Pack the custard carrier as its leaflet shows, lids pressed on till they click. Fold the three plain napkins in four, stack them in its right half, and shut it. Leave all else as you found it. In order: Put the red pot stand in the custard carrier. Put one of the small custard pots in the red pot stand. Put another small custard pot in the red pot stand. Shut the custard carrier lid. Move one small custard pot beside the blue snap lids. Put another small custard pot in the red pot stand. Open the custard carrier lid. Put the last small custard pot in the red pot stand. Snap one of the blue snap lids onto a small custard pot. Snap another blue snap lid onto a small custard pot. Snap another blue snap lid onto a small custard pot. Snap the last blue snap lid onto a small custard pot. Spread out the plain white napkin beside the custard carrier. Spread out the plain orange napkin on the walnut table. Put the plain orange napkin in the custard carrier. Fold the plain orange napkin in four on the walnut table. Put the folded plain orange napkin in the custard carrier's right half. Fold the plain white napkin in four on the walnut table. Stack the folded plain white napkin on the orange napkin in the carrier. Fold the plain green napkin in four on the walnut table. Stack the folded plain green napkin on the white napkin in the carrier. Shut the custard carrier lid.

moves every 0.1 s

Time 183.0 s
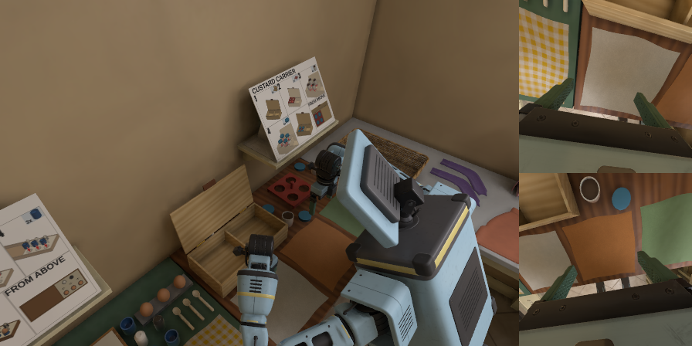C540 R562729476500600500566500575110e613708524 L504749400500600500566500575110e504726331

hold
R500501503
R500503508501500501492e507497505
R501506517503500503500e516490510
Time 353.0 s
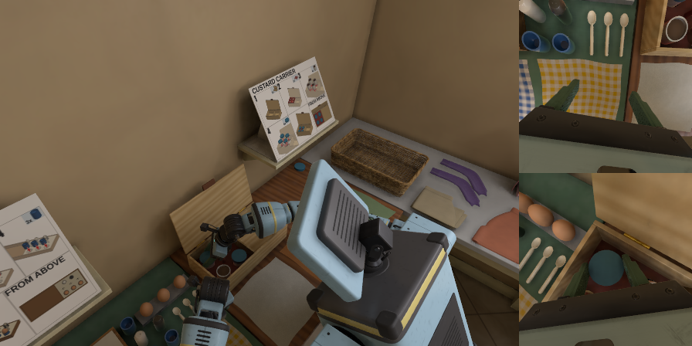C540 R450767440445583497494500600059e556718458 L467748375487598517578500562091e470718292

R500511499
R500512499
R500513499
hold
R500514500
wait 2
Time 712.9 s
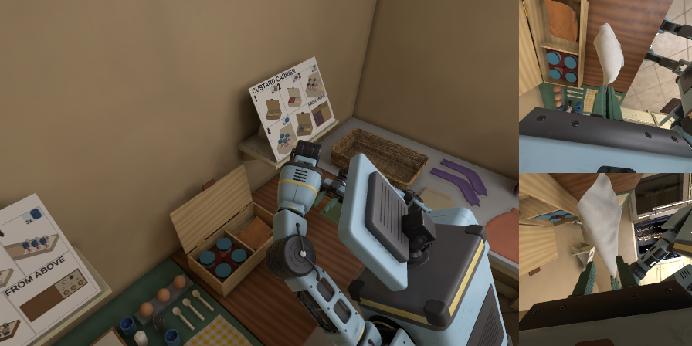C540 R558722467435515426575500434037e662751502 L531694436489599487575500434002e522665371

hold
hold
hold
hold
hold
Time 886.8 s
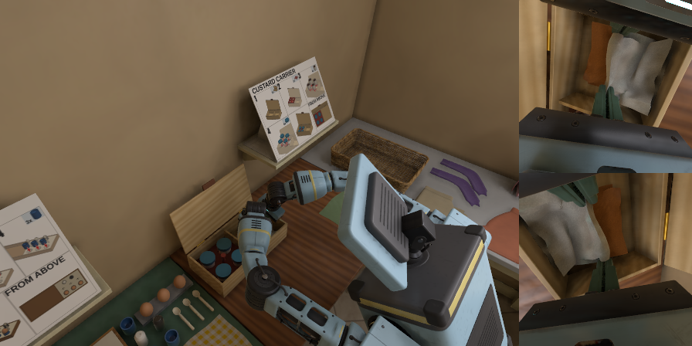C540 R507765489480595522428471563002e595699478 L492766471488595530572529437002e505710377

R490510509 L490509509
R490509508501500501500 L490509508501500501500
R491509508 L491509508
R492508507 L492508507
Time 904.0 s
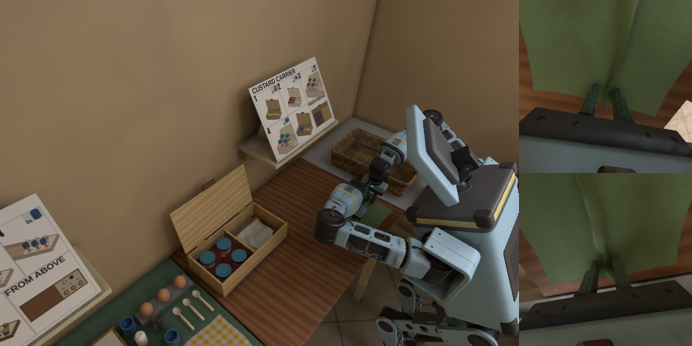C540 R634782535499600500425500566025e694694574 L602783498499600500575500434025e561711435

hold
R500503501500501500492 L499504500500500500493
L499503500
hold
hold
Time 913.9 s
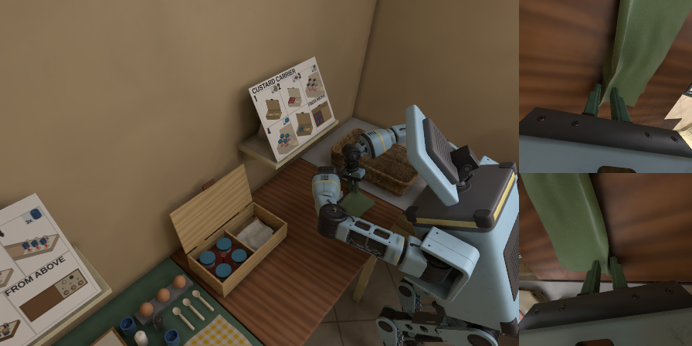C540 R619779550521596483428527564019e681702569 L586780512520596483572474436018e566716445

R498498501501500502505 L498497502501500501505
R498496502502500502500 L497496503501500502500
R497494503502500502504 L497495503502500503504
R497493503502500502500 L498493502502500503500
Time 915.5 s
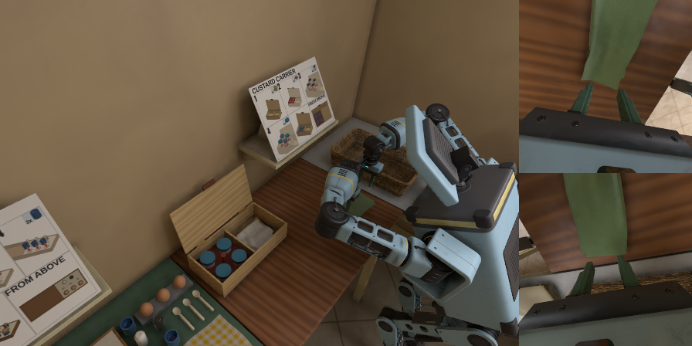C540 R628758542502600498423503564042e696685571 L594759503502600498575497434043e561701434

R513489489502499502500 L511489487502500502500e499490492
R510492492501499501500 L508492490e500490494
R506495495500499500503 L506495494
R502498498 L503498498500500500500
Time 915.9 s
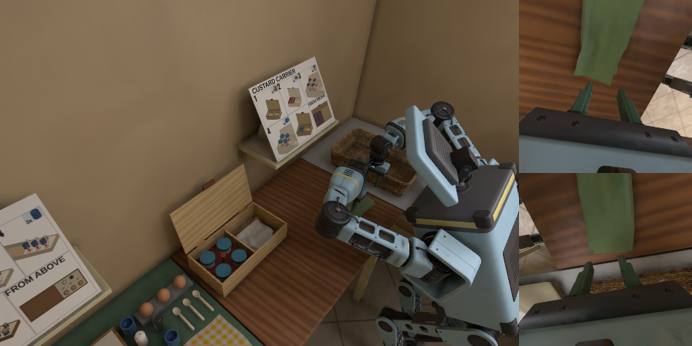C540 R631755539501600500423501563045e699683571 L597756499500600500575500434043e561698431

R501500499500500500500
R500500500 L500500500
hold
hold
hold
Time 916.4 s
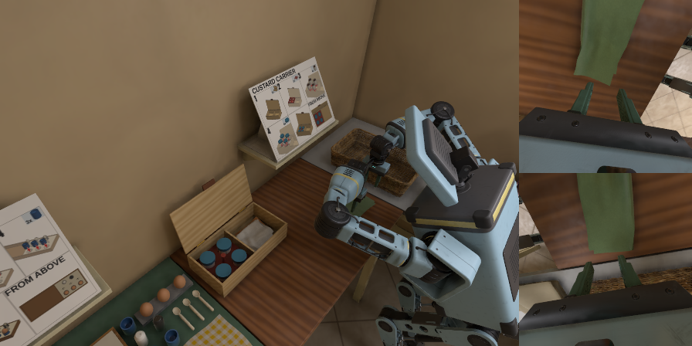C540 R631755539501600500423501563045e700683571 L597756499500600500575500434043e561698431

R500503499 L500503499
R501506499501499501500 L500506498
R501510498502499502500 L500511496
R501514497502499502500e497501500 L500515495
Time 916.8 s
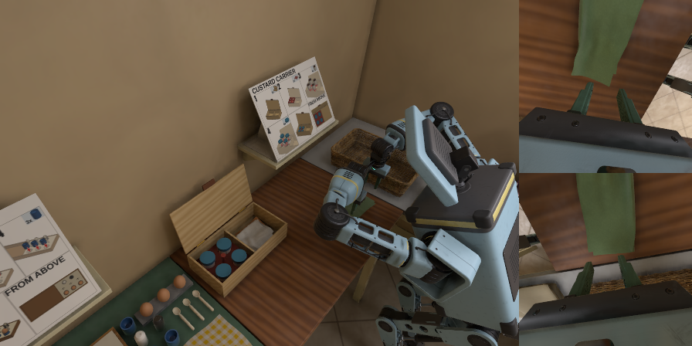C540 R632758538499600501422498563045e699683571 L597759498500600500575500434043e561699430

R502518496502498502500e496502500 L500519493
R501519496502498503500 L500520493
R502520496502498503500 L500521493
R502520497502498503497 L501521493
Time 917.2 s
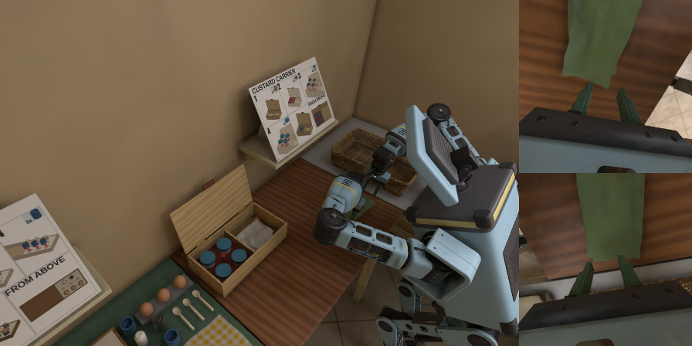C540 R632766537495600504420493560045e698685572 L597768495500600500575500434043e559703428

R502520497502499502500 L501521492500500501500
R501519496502499502500 L500521492
R501518496502498503500 L500519494
R501516496502498503500e496514503 L500517495
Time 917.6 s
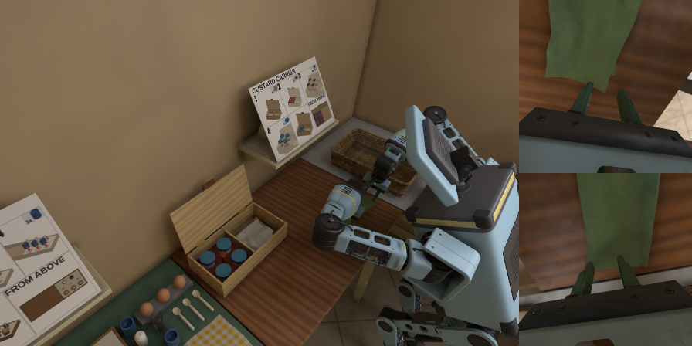C540 R633776535491599508419488558042e695689572 L598778492500600500575500434043e558708427

R501512495501498501500e503537512 L500512496
R501507499501499501500e509555516 L500508497
R501504503501501501500e508540509
Re502514502
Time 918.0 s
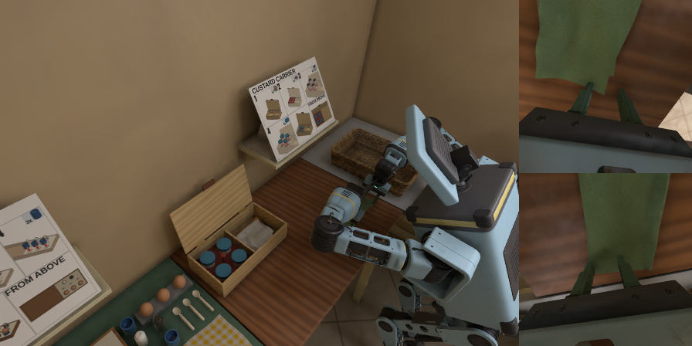C540 R633778535489599509419486557042e698706577 L598780491499600500575500434043e558710426

hold
R500499500
hold
hold
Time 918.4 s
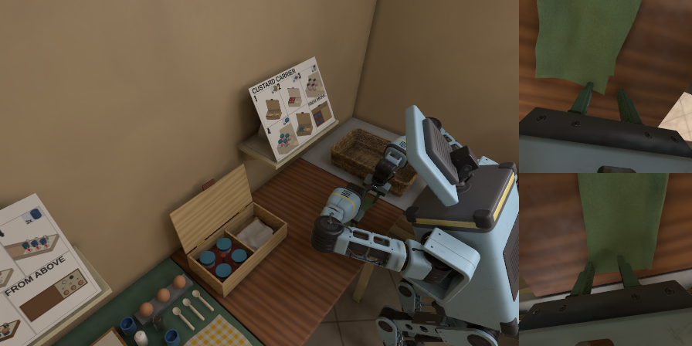C540 R633778535489599509419486557042e698706577 L598780491500600500575500434043e558710426

R500501500 L500501499
R500503500 L501502499
R501504499 L501502499
R501503499 L501502499
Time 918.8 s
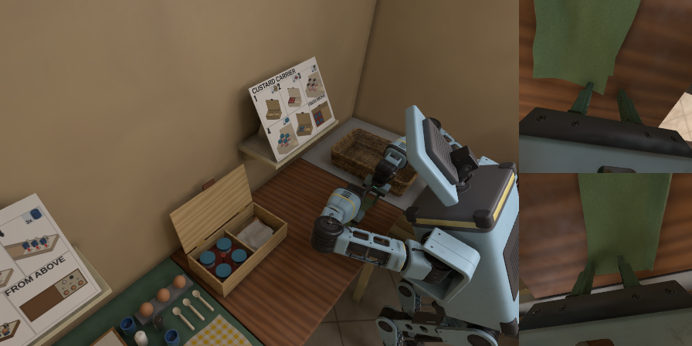C540 R633779534489599509419486557042e698707577 L598781490500600500575500434043e558711426

R501502500 L500502499
R501502500e500505500 L500502499
Re500505500
R500501500
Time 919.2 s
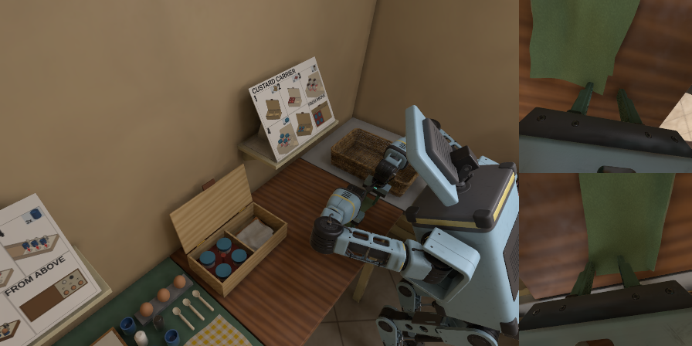C540 R634780534489599509419486557042e698708577 L598782490500600500575500434043e558711426

hold
hold
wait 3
R500501500
hold
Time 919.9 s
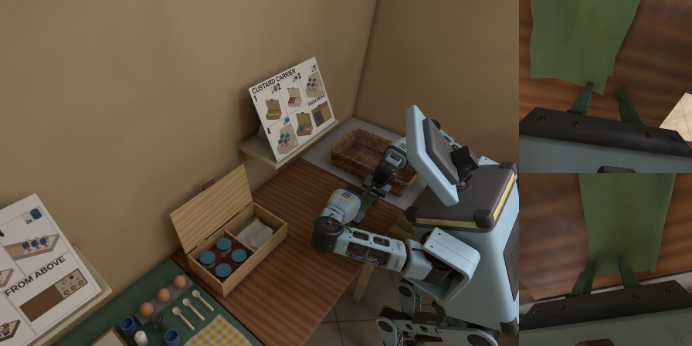C540 R634781534489599509419486557042e698708577 L598782490500600500575500434043e558711426

R501502499
R503501498501500500500
R505502496
R505502495
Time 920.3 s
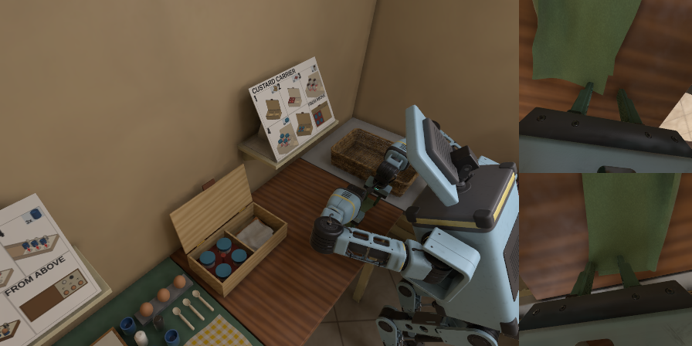C540 R635781533489599510419486557041e698710578 L598782490500600500575500434043e558711426

R507502495
R507502495
R506502495
R505502496
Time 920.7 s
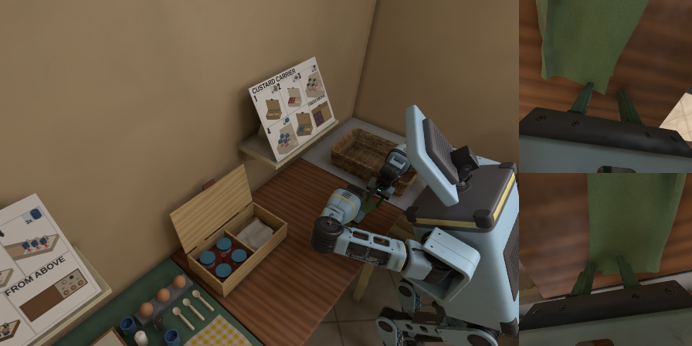C540 R637781531489599509419486557041e701722578 L598782490500600500575500434043e558711426

R503503498
hold
hold
R501502499
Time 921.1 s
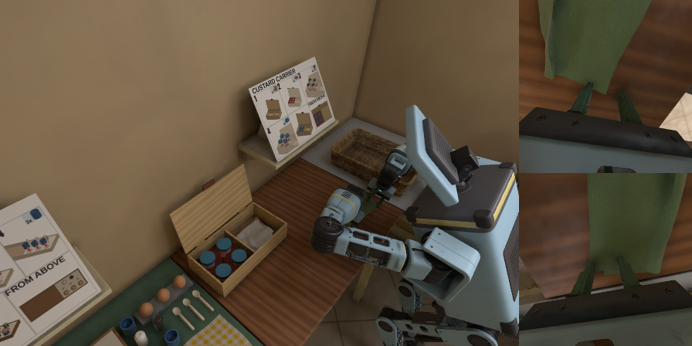C540 R638781531489599510419486557041e701724578 L598782490500600500575500434043e558711426

R503502498500499500500
R504502497500497500500
R506502496500497499500
R506502495501497499500
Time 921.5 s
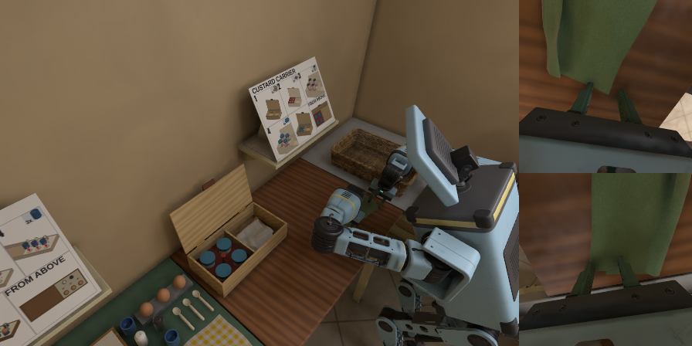C540 R639781529489599509417486555041e701725578 L598782490500600500575500434043e558711426

R506502496501497500500
R505502497500497500500
hold
hold
hold
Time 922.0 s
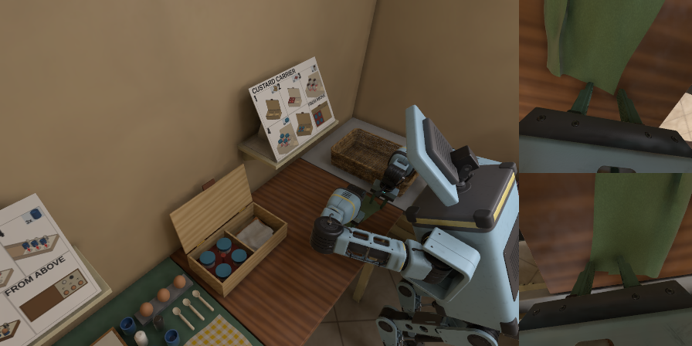C540 R641781528489599509415486551041e702725578 L598782490500600500575500434043e558711426

R501501500498500497500 L500500500501500500500
R501500500495501494500 L501500500501500500497
R501498500493502491500 L501499500501500500500
R501496500491502489500 L501499501501500501500
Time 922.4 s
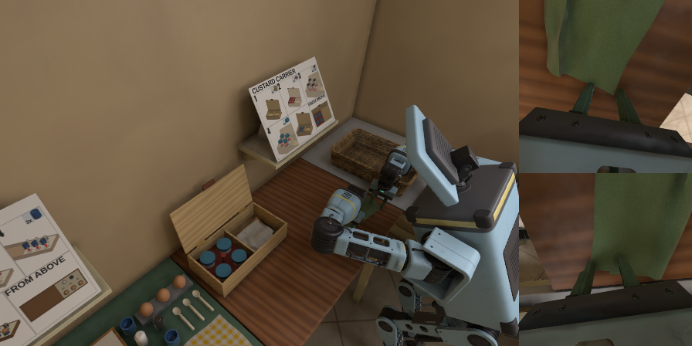C540 R641780528498600503416497553042e701725578 L598782490500600501575501434040e558711426

R502496500493503492500 L501499501501500501500
R503499499496503496496 L502500500501500501496
R505500498500504500500 L502500500
R506501497503504503500e506522498 L502500500
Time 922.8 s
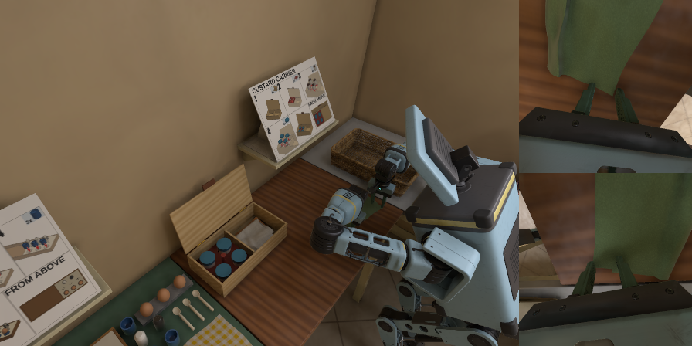C540 R642780528506600495418507557038e701725578 L599781490498600503575503434036e558711426

R504501496505503505500e505552491 L502500501
R503502496504502504500e502569481 L502500501
R504502500503504503500e503566475 L501501500
R500500501500500500497 L500500500
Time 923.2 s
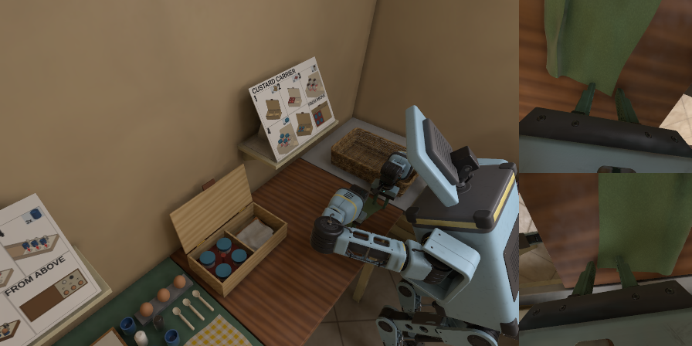C540 R644779526500600500420500560038e702742574 L600781490498600503575503434036e558711426

R501501502500500500497
hold
hold
hold
R501500501
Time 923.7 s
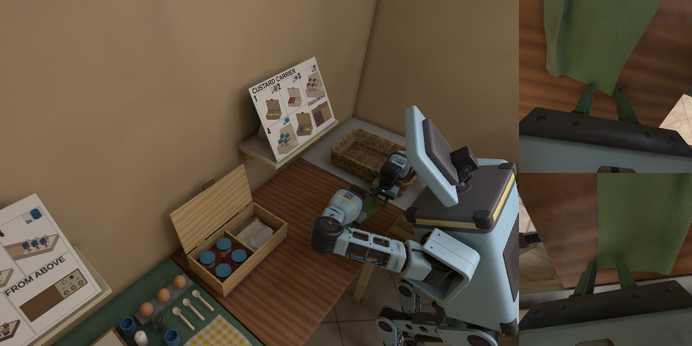C540 R644779526500600501420499560035e702742575 L599781490498600503575503434036e558711426

Re500496501
Re500492503
R500500501
Re501495502
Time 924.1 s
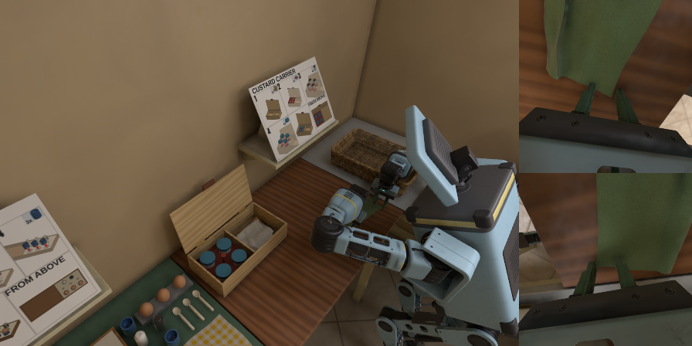C540 R644779527500600501420500560035e703740575 L600781490498600502575503434036e558711427

L500500500
hold
hold
L500500500500500500497
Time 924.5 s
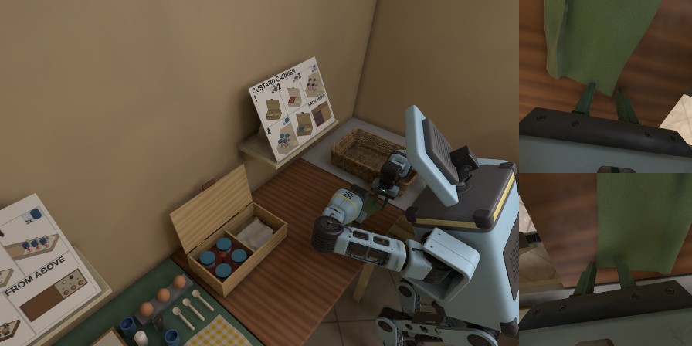C540 R644779527500600501420500560035e703739575 L600781490498600502575503434036e558711426

R500501500 L500502500
R500503500 L500504500
R500504500 L500504500
R500504500 L500503500
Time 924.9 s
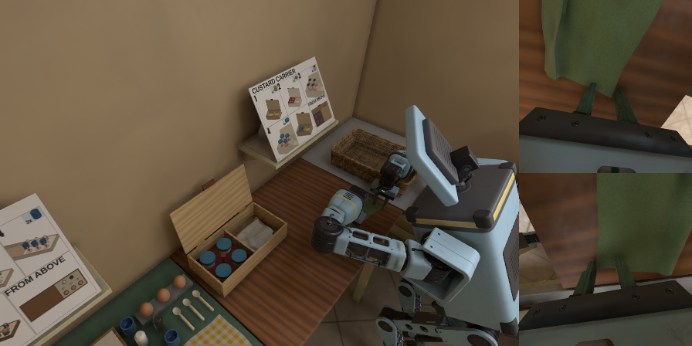C540 R644780527500600501420500560035e703739575 L600783490498600502575503434033e558712427

R500503500 L500503500
R500503500 L500504501
R500503500
R499503501 L500503500
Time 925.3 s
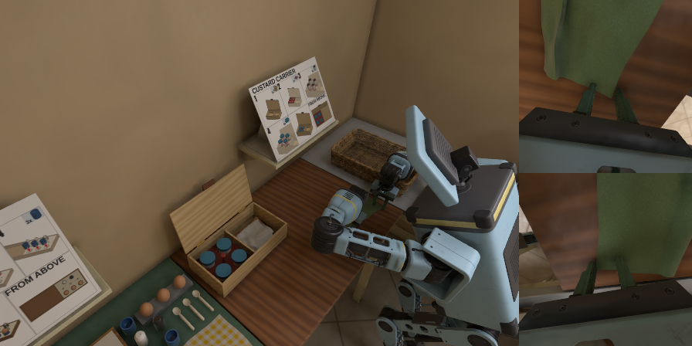C540 R644782527500600501420499560035e703740575 L600783490498600502575503434034e558712427

hold
R500502500
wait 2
R500497500
R500494500
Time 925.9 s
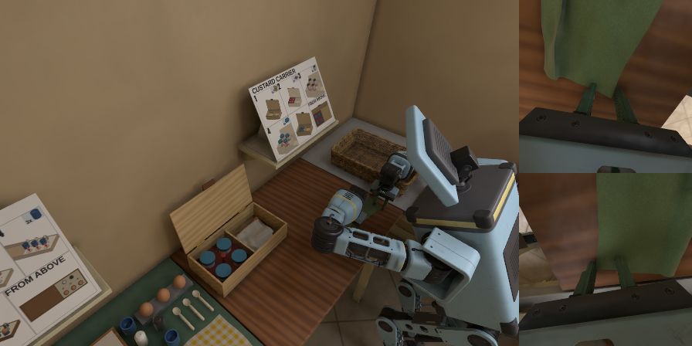C540 R644781527500600501420499560035e703740575 L600783490498600502575503434033e558712427

R500490500500496500500
R500489500500491500500
R500493500500483500500
R500498500500475499500
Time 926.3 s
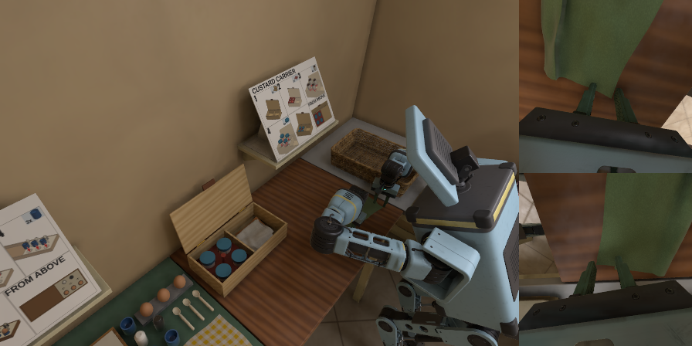C540 R644777527499600501412499547035e702738576 L600783490498600502575503434033e558712427

R500500501500464499500
R499500500500454500500
R500500500500449500500
R500500500500446499500e499491502
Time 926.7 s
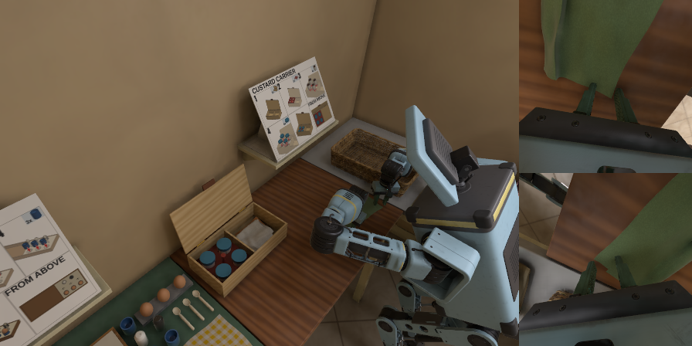C540 R644777527500600501401500484035e702736576 L600783490498600502575503434033e558712427

R500500500500445499500
R499500501500446500500
R500500500500445500500
R500500500500445499500
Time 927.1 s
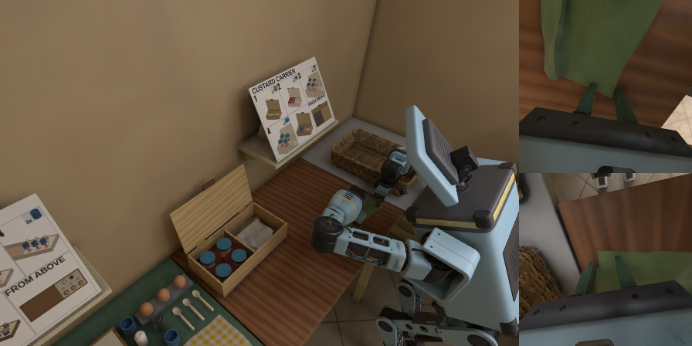C540 R644777527500600501446501416035e702734577 L600783490498600502575503434033e558712427

R500500500500445499500e499493501
R499500500500446500500
R500500500500448500500
R500500500500452499500
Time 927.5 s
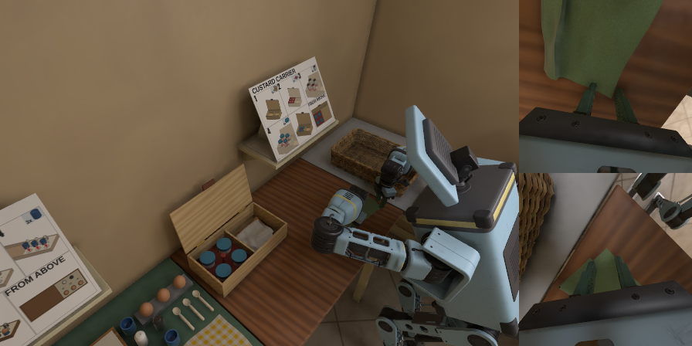C540 R644777527500600501525501403035e702731577 L600783490498600502575503434033e558712427

R500500500500460499500
R500500500500469500500
R500500500500482500500
hold
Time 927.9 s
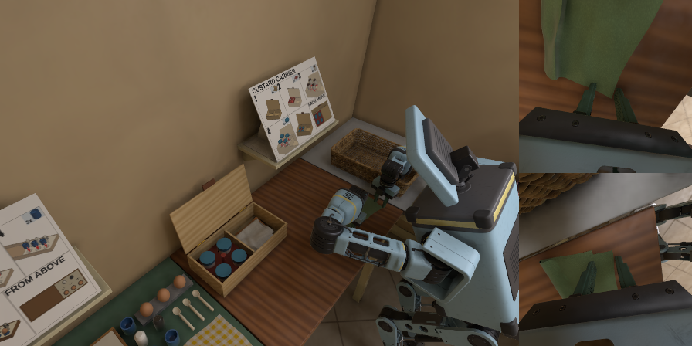C540 R644777527500600501566501425035e702731577 L600783490498600502575503434033e558712427

hold
Re500495501
Re501486503
Re499476503
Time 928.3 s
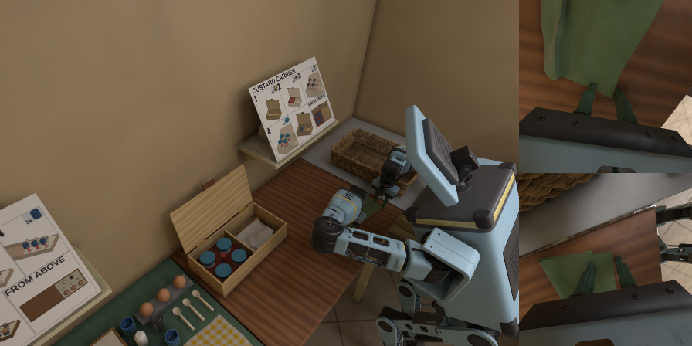C540 R644777527500600501566501425035e702728578 L600783490498600502575503434033e558712427

Re499472503
R500500500499500500500e498472501
Re498472500
Re499472500
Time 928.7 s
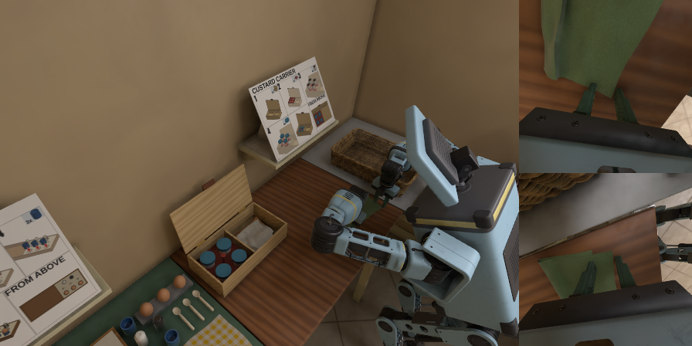C540 R644777527500600501566501425035e701716579 L600783490498600502575503434033e558712427

Re497471498
Re496471497
Re496473496 Le500503500
hold
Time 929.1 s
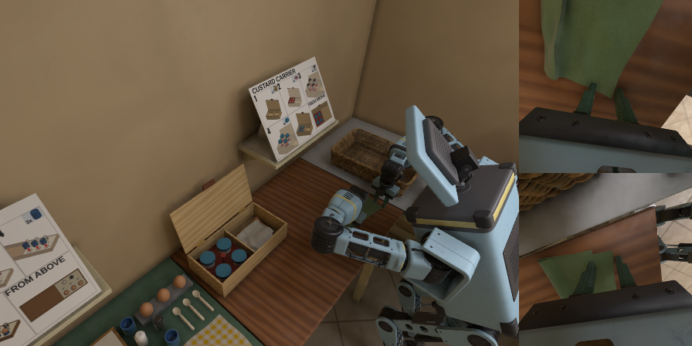C540 R644777527500600501566501425035e699703577 L600783490498600502575503434033e558712427

Re498493498
hold
hold
hold
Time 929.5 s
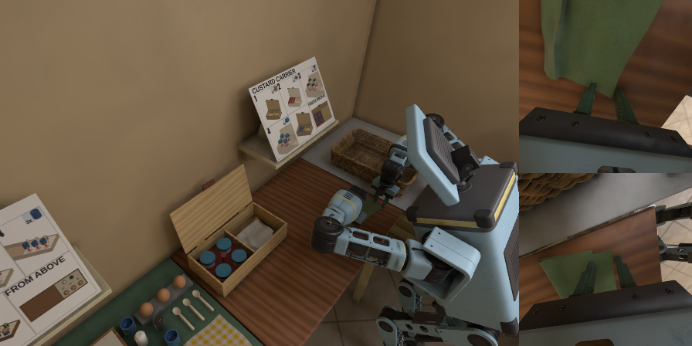C540 R644777527500600501566501425035e699701577 L600783490498600502575503434033e558712427

R500502500500501500500
R501504501500503501500
R501506501501504502500
R501507501501505502500
